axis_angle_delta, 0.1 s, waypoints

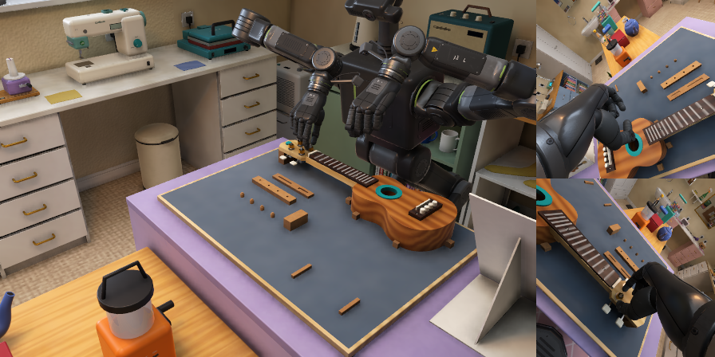R 393 26 94, 0 -1 -100, 96 28 0, 10, tips 15 29 124, 15 65 125, 7 43 74, -10 41 65, -22 39 59. L 434 235 203, 0 -1 -100, -100 0 0, 10, tips 17 -29 106, 17 -65 108, 6 -43 74, -10 -40 66, -21 -39 59. Base. Camera 1245 870 686, -55 -66 -51, -77 64 -1

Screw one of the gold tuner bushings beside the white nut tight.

right position: 0.0 0.0 -0.4; rotation: 0.03 0.02 1.00 9.2; gripper: 1.1; thumb: 0.0 0.0 0.0; index: 0.0 0.0 0.0; middle: 0.0 0.0 -0.1; ring: 0.0 0.0 -0.1; little: 0.0 0.0 0.0
left position: 0.1 0.0 0.0; rotation: 0.21 0.04 -0.98 0.8; gripper: 1.1; thumb: 0.0 0.0 0.0; index: 0.0 0.0 0.0; middle: 0.0 0.0 0.0; ring: 0.0 0.0 0.0; little: 0.0 0.0 0.0
base: 0.0 0.0 0.0
